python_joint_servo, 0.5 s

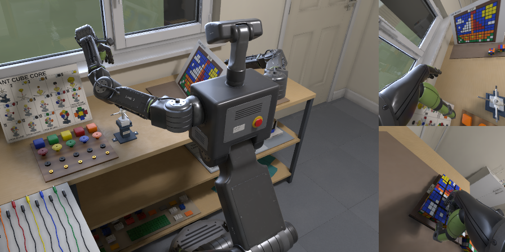R joints 84 48 -116 58 64 -71 113, 548 -535 49, 1 -1 -100, 2 -100 1, 30, tips 16 16 107, 16 79 107, 7 44 73, -10 41 64, -22 40 57. L joints 86 29 -43 47 77 -88 -35, 652 254 339, 0 -1 -100, -67 74 -1, 96, tips 15 12 123, 21 -106 124, 4 -106 125, -13 -107 122, -28 -104 102. Torso joints 410. Base. Camera -831 734 1086, 69 -44 -58, -52 -85 3
right.servo_j([1.473, 0.840, -2.033, 1.018, 1.113, -1.243, 1.974])
right.gripper.move(0.030)
right.move_thumb(0.016, 0.016, 0.107)
right.move_index(0.016, 0.079, 0.107)
right.move_middle(0.007, 0.044, 0.073)
right.move_ring(-0.010, 0.041, 0.064)
right.move_little(-0.022, 0.040, 0.057)
left.servo_j([1.507, 0.502, -0.750, 0.820, 1.338, -1.544, -0.606])
left.gripper.move(0.096)
left.move_thumb(0.015, 0.012, 0.123)
left.move_index(0.021, -0.106, 0.124)
left.move_middle(0.004, -0.106, 0.125)
left.move_ring(-0.013, -0.107, 0.122)
left.move_little(-0.028, -0.104, 0.102)
torso.move(0.410)
base.move(0.000, 0.000, 0.000)

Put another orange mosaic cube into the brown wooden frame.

right.servo_j([1.715, 1.039, -2.088, 1.435, 1.078, -1.457, 2.077])
right.move_thumb(0.016, 0.016, 0.106)
right.move_index(0.016, 0.078, 0.107)
right.move_ring(-0.010, 0.040, 0.065)
right.move_little(-0.021, 0.040, 0.059)
left.servo_j([1.508, 0.500, -0.744, 0.819, 1.333, -1.549, -0.605])
torso.move(0.409)
